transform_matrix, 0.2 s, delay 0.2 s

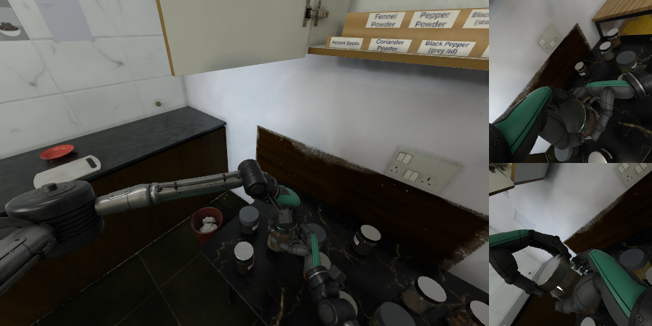R 435 -118 966, 64 77 -7, 77 -64 1, 74, tips 15 1 125, 21 89 126, 4 90 125, -13 90 121, -28 89 109. L 435 -114 1008, 1 2 -100, -43 90 1, 65, tips 16 -9 125, 22 -89 126, 5 -89 125, -13 -80 121, -27 -84 109. Base. Head 0 36. Camera 96 -1 1468, 81 0 -59, 0 -100 0
right matrix: 0.039 0.769 0.638 0.435 0.065 -0.639 0.767 -0.118 0.997 0.011 -0.075 0.966; gripper: 0.074; thumb: 0.015 0.001 0.125; index: 0.021 0.089 0.126; middle: 0.004 0.090 0.125; ring: -0.013 0.090 0.121; little: -0.028 0.089 0.109
left matrix: -0.901 -0.434 0.009 0.435 -0.434 0.901 0.018 -0.114 -0.016 0.012 -1.000 1.008; gripper: 0.065; thumb: 0.016 -0.009 0.125; index: 0.022 -0.089 0.126; middle: 0.005 -0.089 0.125; ring: -0.013 -0.080 0.121; little: -0.027 -0.084 0.109
base: 0.000 0.000 0.000
head: -0.001 0.620

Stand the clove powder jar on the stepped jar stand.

right matrix: 0.041 0.768 0.639 0.435 0.062 -0.640 0.766 -0.119 0.997 0.009 -0.074 0.967; gripper: 0.059; thumb: 0.017 0.048 0.117; index: 0.020 0.064 0.124; middle: 0.004 0.078 0.124; ring: -0.012 0.083 0.121; little: -0.028 0.089 0.110
left matrix: -0.901 -0.434 0.009 0.433 -0.433 0.901 0.020 -0.114 -0.017 0.014 -1.000 1.009; gripper: 0.050; thumb: 0.019 -0.052 0.114; index: 0.020 -0.061 0.123; middle: 0.006 -0.072 0.122
base: 0.000 0.011 0.131
